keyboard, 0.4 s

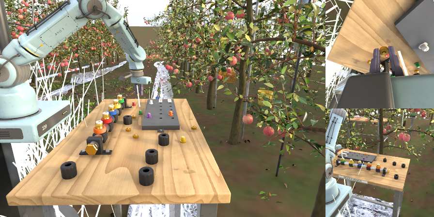R -134 248 1073, 1 100 0, 85 0 -53, 18. Camera 1155, 0 30 95, 100 0 0

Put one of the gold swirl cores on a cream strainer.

> a42 r37 s77 q9 x10
